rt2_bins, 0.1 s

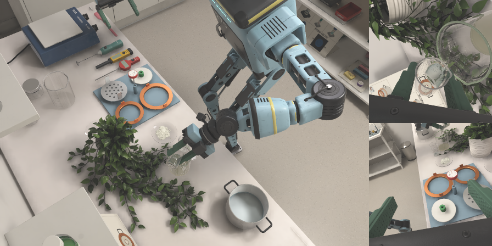R 534 -103 1157, -12 89 -44, 99 9 -8, 110. L 579 454 1030, 79 -9 -60, -48 52 -71, 41. Camera 815 905 2022, -27 -47 -84, -89 45 4

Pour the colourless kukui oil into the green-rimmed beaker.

0 128 128 128 128 128 128 0 128 127 128 136 117 121 183
